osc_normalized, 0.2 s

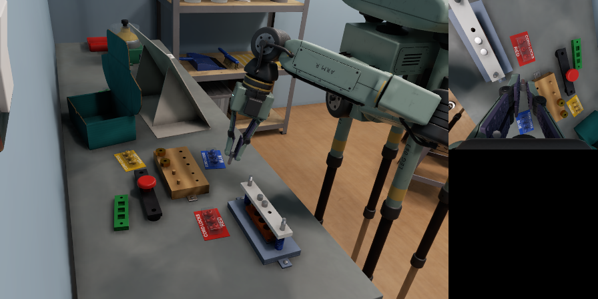R 601 79 163, 28 5 -96, 90 -36 24, 11. Base. Camera 920 764 611, -34 -79 -51, -93 35 7

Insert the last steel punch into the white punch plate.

[-0.087, 0.287, -0.016, 0.038, 0.083, -0.015, 1.00, 0.000, 0.000, 0.000]
